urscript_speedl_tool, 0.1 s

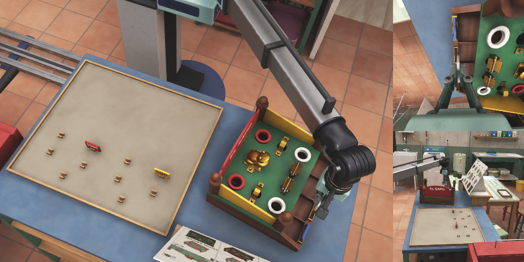R 378 1009 381, 0 100 0, -87 0 50, 4. Base. Camera 1147, 3 86 50, 100 -4 0

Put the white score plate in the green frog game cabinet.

speedl(in_tool([-0.005, -0.014, 0.073, 0.00, 0.00, 0.00]), a=5)
rq_move(255)
set_base([0.000, 0.000, 0.00])
